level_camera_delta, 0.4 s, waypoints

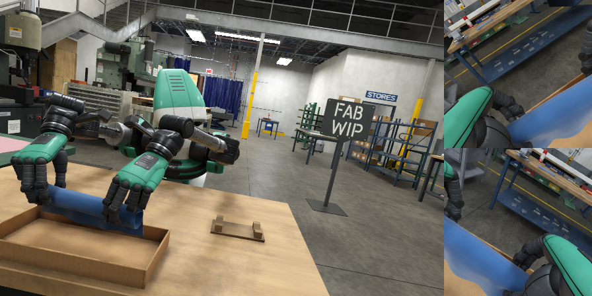R -323 248 488, 18 98 -9, -4 -9 -100, 28, tips 16 20 125, 24 64 127, 6 62 126, -10 43 56, -22 42 51. L -167 250 462, -20 98 -4, 20 8 98, 27, tips 15 -21 125, 25 -64 127, 6 -62 126, -10 -43 56, -22 -42 51. Base. Camera 1202, 3 18 98, 99 -16 0

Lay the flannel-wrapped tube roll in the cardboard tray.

R498539469495490501486t501527493i499485495m499489495r500500500l501499501 L499539482496491501485t502473492i497515495m499511495r500500500l500500500 B500500500
